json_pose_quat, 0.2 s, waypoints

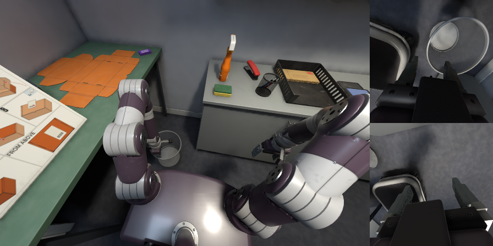R 328 -345 580, 0 0 -100, 0 -100 0, 94. L 296 244 428, 6 1 -100, 97 22 6, 60. Base. Head 12 54. Camera 13 14 1205, 57 12 -81, 20 -98 0
{"right": {"position": [0.328, -0.345, 0.580], "rotation": [0.001, -1.000, 0.000, 0.001], "gripper": 0.094}, "left": {"position": [0.296, 0.244, 0.428], "rotation": [0.021, 0.622, 0.782, 0.024], "gripper": 0.060}, "base": [0.000, 0.000, 0.000], "head": [0.202, 0.949]}

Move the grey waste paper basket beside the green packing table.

{"right": {"position": [0.329, -0.345, 0.542], "rotation": [0.000, -1.000, 0.000, 0.001]}, "left": {"position": [0.296, 0.244, 0.390], "rotation": [0.019, 0.624, 0.781, 0.024]}, "base": [0.001, 0.000, 0.000], "head": [0.194, 0.945]}
